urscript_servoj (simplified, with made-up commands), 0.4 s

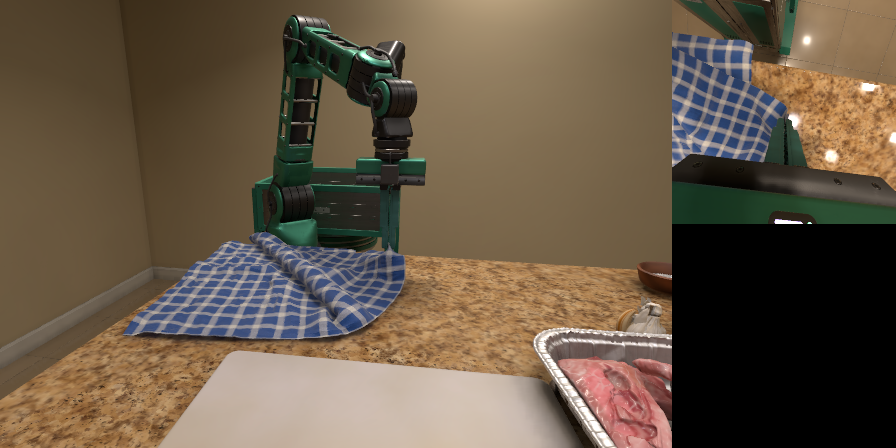R joints -43 12 -3 107 -1 61 40, 647 270 971, 0 0 -100, -1 100 0, 2. Camera 1426 323 1207, -95 -20 -25, -20 98 0
servoj([-0.7543, 0.2028, -0.0569, 1.8624, -0.0108, 1.0685, 0.6935])
rq_move(250)

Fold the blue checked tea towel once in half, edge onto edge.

servoj([-0.6682, 0.1805, -0.1391, 1.7296, -0.0446, 1.2214, 0.5141])
rq_move(255)
